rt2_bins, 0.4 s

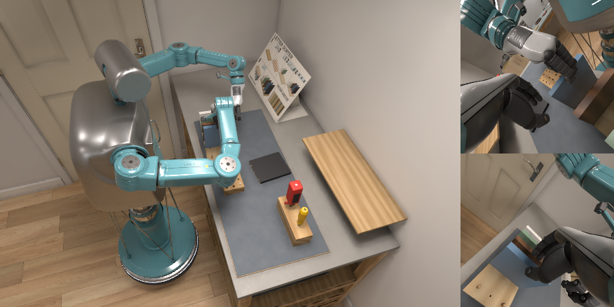R 412 106 190, 2 0 -100, 3 100 0, 27, tips 15 24 124, 21 67 125, 4 67 125. L 508 124 204, 8 -6 -99, 25 97 -4, 30, tips 15 -24 124, 21 -69 125, 4 -70 125. Base. Camera 207 -889 1219, 16 61 -78, 97 -26 0

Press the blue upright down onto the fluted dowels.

0 108 118 130 129 129 124 177 128 129 128 128 128 128 128 128 128 97 128 120 140 139 112 176 128 128 128 128 128 128 128 128 128 128 128 128
